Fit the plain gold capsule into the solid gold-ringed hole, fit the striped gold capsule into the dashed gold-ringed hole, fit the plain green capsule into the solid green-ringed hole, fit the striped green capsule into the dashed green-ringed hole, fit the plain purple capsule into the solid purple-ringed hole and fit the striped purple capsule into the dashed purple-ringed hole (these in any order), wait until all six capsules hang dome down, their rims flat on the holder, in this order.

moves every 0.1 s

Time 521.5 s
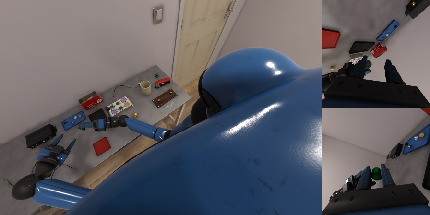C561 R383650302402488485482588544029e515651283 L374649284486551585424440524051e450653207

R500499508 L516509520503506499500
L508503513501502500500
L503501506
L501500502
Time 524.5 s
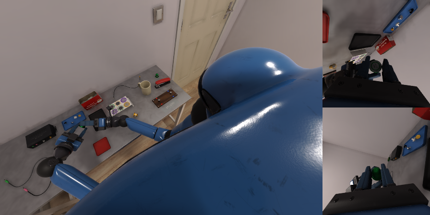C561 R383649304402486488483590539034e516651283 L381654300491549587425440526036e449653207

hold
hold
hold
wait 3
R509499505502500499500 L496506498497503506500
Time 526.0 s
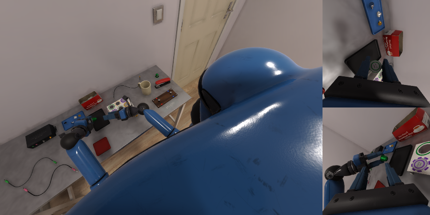C561 R417653318403518486502568573051e533653275 L383665318474567570505429570036e443652215

R546510516523499487500 L515500532488518529500
R546512516523498486500 L517497533488518529500
R546513516523498485500 L520496533489518530500
R546514515523498485500 L523495534489518530500
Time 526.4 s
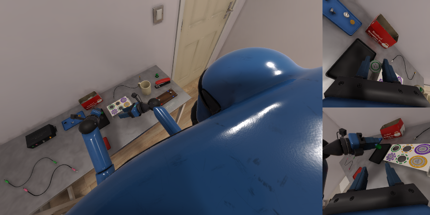C561 R437659325409542495512537592051e539652268 L391664332463565567553456572036e443651222

R546515515524498485500 L526493534489518530500
R543518514523498486500 L528493532491517528500
R537519512520498488500 L527495528492515525500
R525518508513499491500 L520500520494511518500
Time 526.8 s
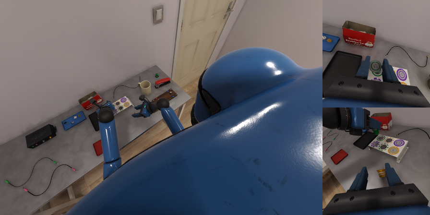C561 R455666331419558509514505599051e542650260 L402662346454557568580493560036e445650230

R513514505507499495500 L513504513497507511500
R504508502504499498500 L506505506499503505500
hold
R500501499
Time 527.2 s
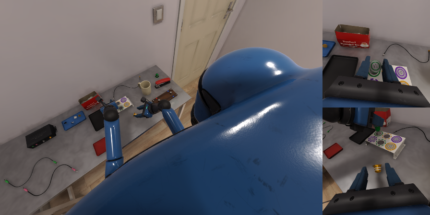C561 R457669332421560511514500599051e543650258 L405664348453555569583500556036e446649231

hold
hold
hold
R496508501500501500500 L500507500
R493517501 L500513500
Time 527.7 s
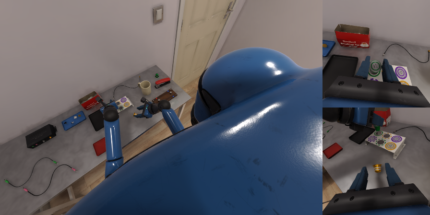C561 R456671332421560512514500599051e544650258 L405665348453555569583500556036e446649231

R491521501 L500516500
R492521501 L500516500
R494516501 L500513500500501500500
R496510501500501500500 L500508500
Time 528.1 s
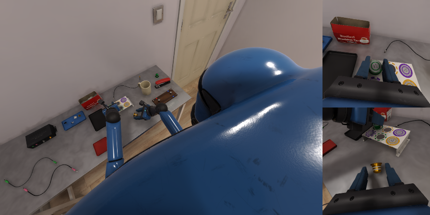C561 R453680332421560512514500599051e544650259 L405671348453555569583500556036e446650230

R498505500 L500504499
hold
hold
hold
R500500500500500500472 L500500500500500500515
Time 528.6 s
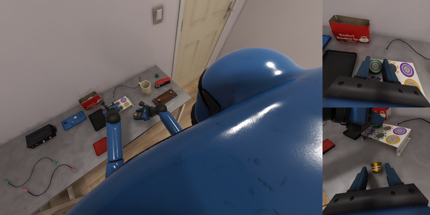C561 R452681332421560512515500599051e544650259 L405672348454555569583500556036e446650229

hold
hold
hold
hold
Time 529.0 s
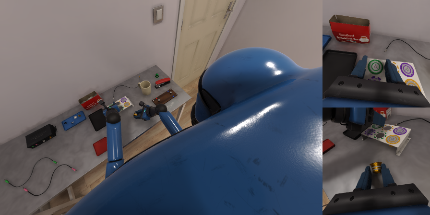C561 R452681332421560512515500599026e544650259 L405673348454555569583500556051e446650229

hold
hold
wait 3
R500490501 L503489498500500499500
R499480502499499500500 L507478496501500496500
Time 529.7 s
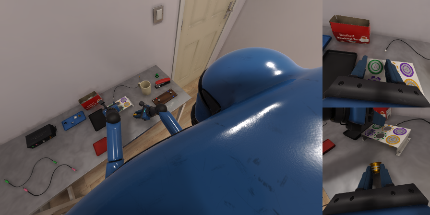C561 R452681332421560512515500599025e544650259 L405672348454555569583500556051e446650229

R497471507498497502500 L515470496504501487500
R495466512497496505500 L524466497507502478500
R494468518496494507500 L533469499509504472500
R496473522496492509500 L539474502510506469500
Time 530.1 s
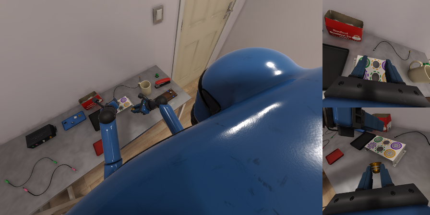C561 R451668336417556506510504599025e538652267 L413659347469559575581476553051e446650228

R500478524498490510500 L541477503510508468500
R503481524499490511500 L543478502509510469500
R506482523501490511500 L542480500508510473500
R509484520502491510500 L539484500507510477500
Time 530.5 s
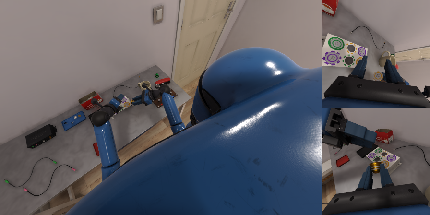C561 R451657348409541491493507600025e531653280 L434648347509552585564431535051e445650227

R509489515502493507500 L532491503505508483500
R507493510502496504500 L522498505503505490500
R504496505501498502500 L512501503502502495500
hold
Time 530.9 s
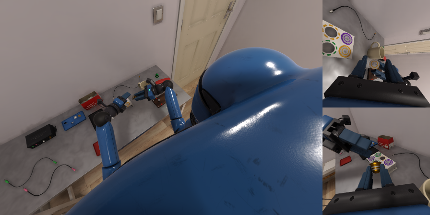C561 R454654352407534485485503599025e529652286 L443646349524545586554420527051e445650226

hold
hold
hold
L504504505
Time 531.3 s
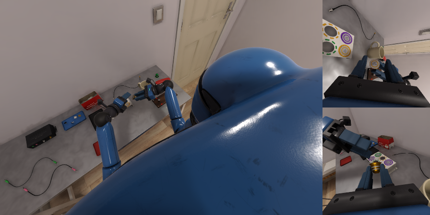C561 R455654353407534485485503599025e530652286 L444646349525544586553419526051e446650226

L508508509
L510510510
L510510509
L508507507
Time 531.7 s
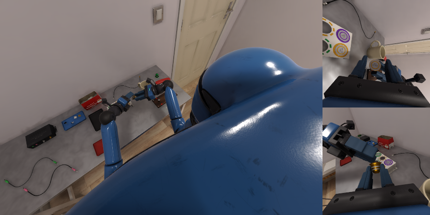C561 R455654353407534485485503599025e529652286 L448650353525544586553419527051e446650228

L505504505
L502503502
hold
hold
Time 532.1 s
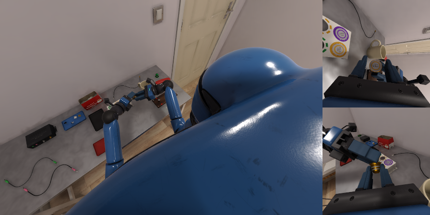C561 R455654353407534485485503599025e529652286 L449651354525544586553419526051e446650228

L500499500
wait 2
L500499500500501500483
hold
L500500500
